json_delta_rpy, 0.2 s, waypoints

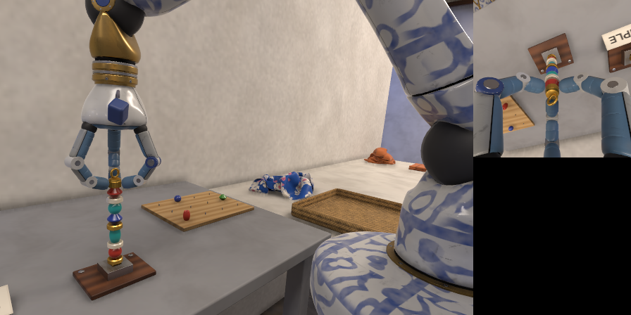R 372 389 147, 0 1 -100, 65 76 1, 21, tips 0 -19 132, 16 9 133, -16 9 133. Base. Camera -72 486 272, 80 -58 -16, -57 -82 7

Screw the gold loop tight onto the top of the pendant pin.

{"arm": {"position": {"x": -0.2, "y": -0.3, "z": -0.4}, "rotation": {"roll": 0.0, "pitch": -0.1, "yaw": 50.2}, "thumb": {"thumb_x": 0.0, "thumb_y": 1.3, "thumb_z": -0.1}, "index": {"index_x": -0.4, "index_y": -0.7, "index_z": -0.1}, "middle": {"middle_x": 0.3, "middle_y": -0.2, "middle_z": 0.0}}, "base": {"forward": 0.1, "left": -0.1, "turn_left": 0.0}}
